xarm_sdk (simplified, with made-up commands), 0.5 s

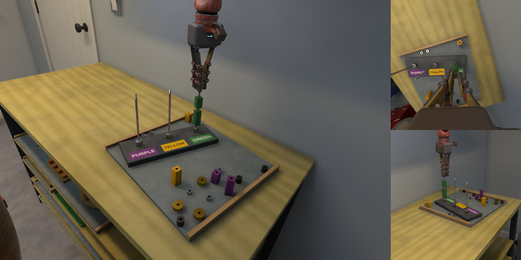R 732 -216 215, 1 0 -100, 87 -50 1, 11. Base. Camera 107 -547 496, 74 40 -54, 51 -85 8
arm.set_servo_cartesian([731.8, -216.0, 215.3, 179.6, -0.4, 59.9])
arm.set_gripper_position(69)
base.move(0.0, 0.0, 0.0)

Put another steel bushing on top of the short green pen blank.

arm.set_servo_cartesian([732.5, -215.7, 192.5, 179.9, -0.2, 59.9])
arm.set_gripper_position(54)
